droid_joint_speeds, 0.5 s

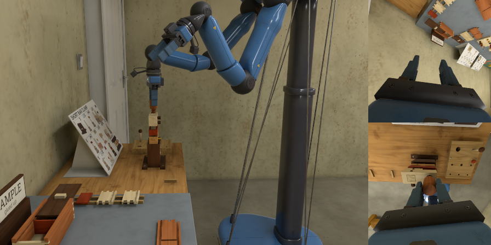R joints -30 39 64 0 -102 -163, 582 74 285, 1 1 -100, 22 -98 -1, 34. L joints 30 21 127 0 -97 0, 543 484 506, 66 39 -64, -50 87 1, 52. Torso joints 804. Base. Camera 499 1584 540, -4 -97 -23, -100 4 0

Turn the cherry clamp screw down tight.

[0.00, 0.01, -0.02, 0.00, 0.00, -0.04, 0.79, 0.00, 0.00, 0.00, 0.00, 0.00, 0.00, 0.45, 0.000, 0.000, 0.000, 0.000]
